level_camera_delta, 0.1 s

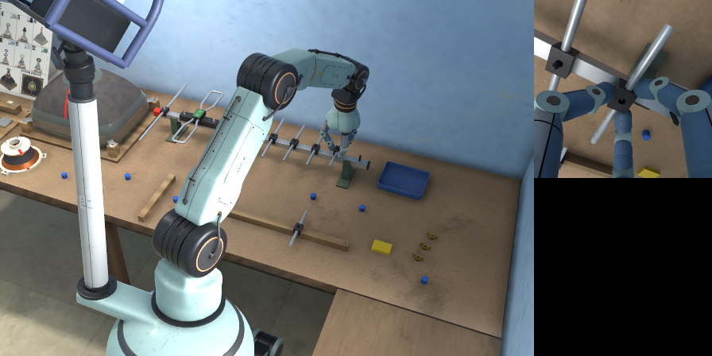R 208 1091 1311, -3 100 2, 92 4 -40, 22, tips 0 -17 146, 18 10 147, -18 10 147. Base. Camera 1915, 0 68 74, 100 0 0

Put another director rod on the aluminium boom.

R500505500500500500485t500507497i485495494m515494494 B500500500
